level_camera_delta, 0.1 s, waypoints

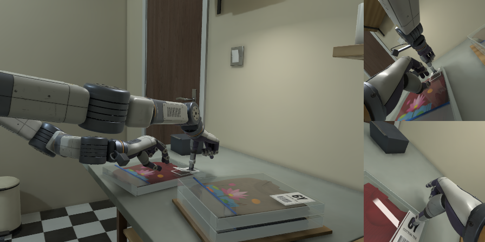R 77 271 991, 4 99 16, 65 -14 74, 72, tips 15 -12 123, 15 106 124, 6 43 74, -10 40 66, -22 39 60. L -57 251 877, 53 72 46, -57 70 -44, 14, tips 15 -32 125, 24 -61 125, 6 -62 126, -10 -40 66, -21 -39 60. Base. Camera 1118, 0 13 99, 100 -3 0

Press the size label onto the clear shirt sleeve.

R502507502501500498485t502511503i500500500m500500501r500500501l501500500 L501501502500500500501t500501500i500501500r500500500l501500499 B500500500
